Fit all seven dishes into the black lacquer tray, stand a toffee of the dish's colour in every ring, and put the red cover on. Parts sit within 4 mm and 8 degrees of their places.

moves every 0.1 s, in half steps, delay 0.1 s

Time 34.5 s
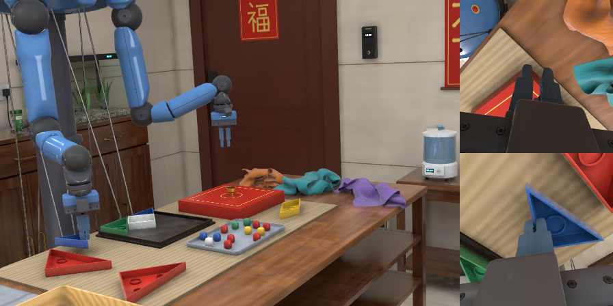C510 R390624666500600500406500465002e348556733 L490593828500600501600500502013e414556826

R561474545500508500500
R575488553502508500500
R581496557502508500500
R583500559500510498500
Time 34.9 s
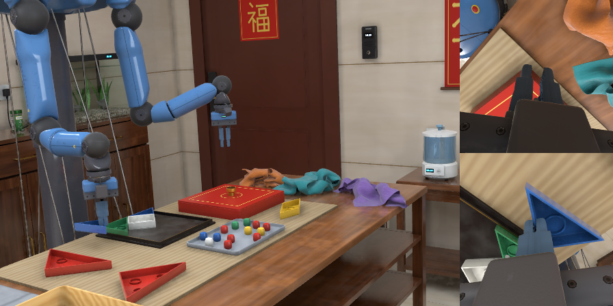C510 R404619676500600500405500470002e349556734 L490593828500600501600500502013e414556826

R583502561500512498500
R583502561502510500500
R583502561502508500500
R575504555500508498500
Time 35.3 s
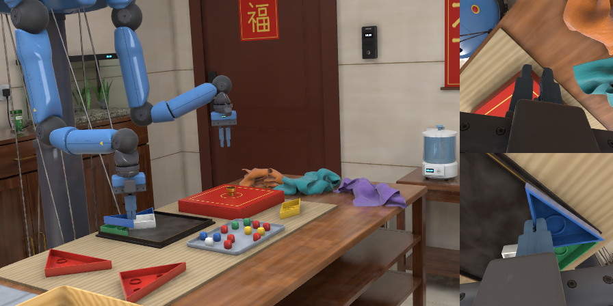C510 R422619689499600500403499478002e354556732 L490593828500600501600500502013e414556826

R565506549500506498500
R547504535502504498500
R528502520
R512500508500502500500
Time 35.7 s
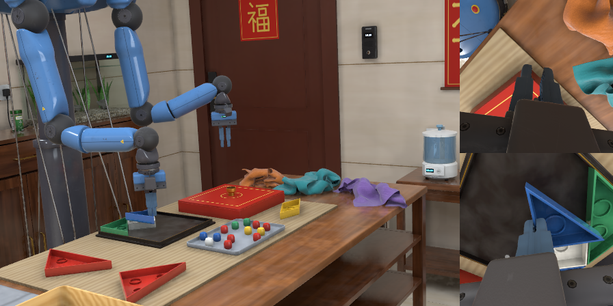C510 R435620698500600500402500482002e361555731 L490593828500600501600500502013e414556826

hold
hold
hold
hold
R500508500
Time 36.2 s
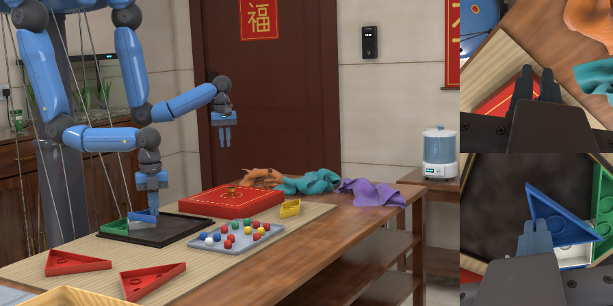C510 R436621699500600500402500482002e362554730 L490593828500600501600500502013e414556826

R500516500
R500518500
R500518500
R500518500
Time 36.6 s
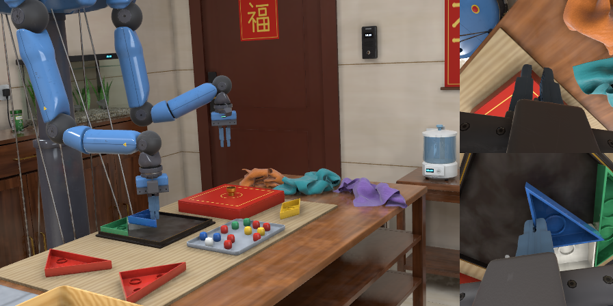C510 R436624699500600500402500482002e363554730 L490593828500600501600500502013e414556826

R500518500
R500516502
R500512502
R500510500
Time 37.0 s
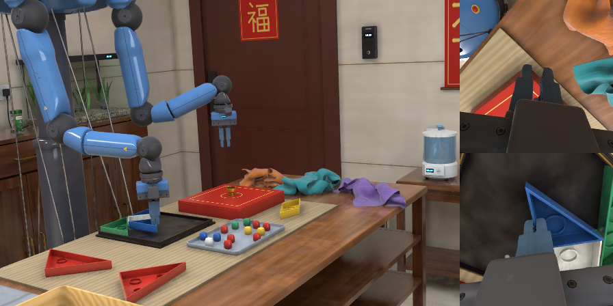C510 R436628699500600500402500482002e363554730 L490593828500600501600500502013e414556826

R500508500
hold
R500502500500500500511
hold
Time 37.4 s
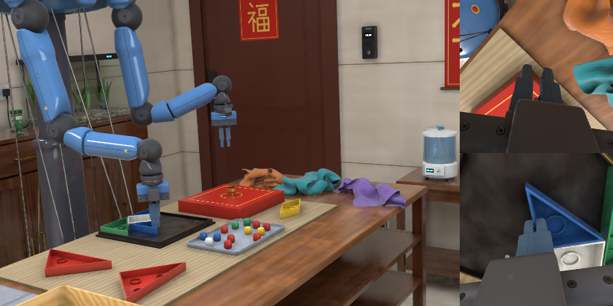C510 R436630699500600500402500482002e364554730 L490593828500600501600500502013e414556826

hold
hold
hold
hold
R498488502 L506498490500502500509
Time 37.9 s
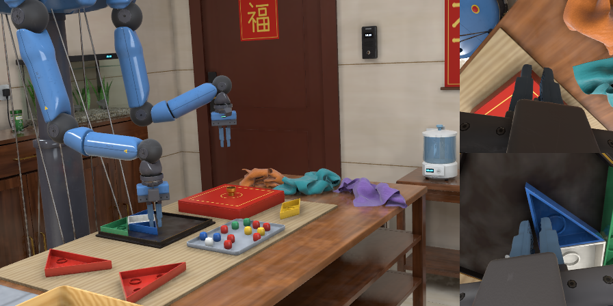C510 R436630699500600500402500482013e364554730 L490593828500600501600500502013e414556826

R498472500 L514496476500508500500
R498448498 L527490456500516500500
R494428492500500498500 L541488437498522500500
R482420478498506496500 L549486419498526500500
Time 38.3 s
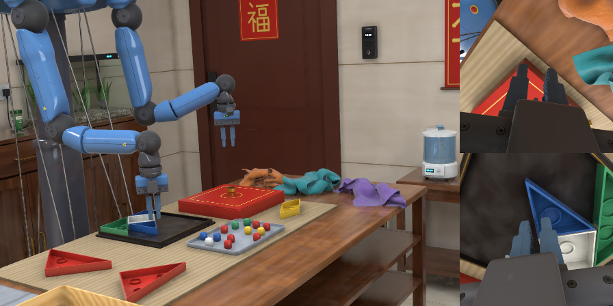C510 R435621698500600500402500482013e363554730 L495591821500600501600501493022e417556826

R469418466496514492500 L553484411500528500500
R459422453494520490500 L555482409500530500500
R453428447494522490500 L555482409498530498500
R449428443494524490500 L555482409498530498500
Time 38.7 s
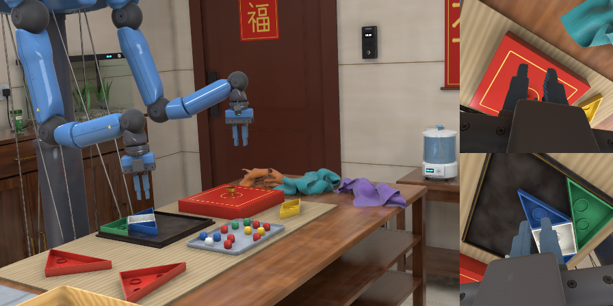C510 R428604690507600496400507493013e356555732 L507588801499600501596501472022e431553821

R449428441492524490500 L557484409498530500500
R449430441492522490500 L557484409500530500500
R449430441490522490500 L557482409500532500500
R449430441490522492500 L555482409498532498500
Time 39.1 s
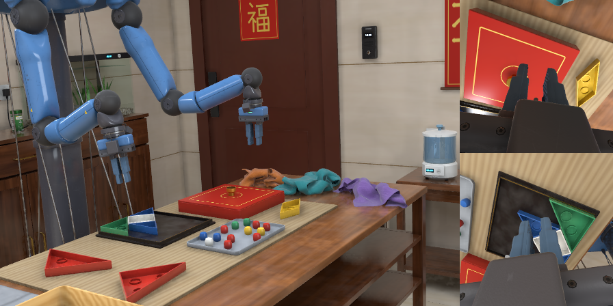C510 R417588678514598489402515510013e351556733 L519585781500600501587501450022e446546811

R449428441490524492500 L555482409498530498500
R449428439490524492500 L557484409498530500500
R447430439488524492500 L555484411498530500500
R447432437486528490500 L551484417498528498500
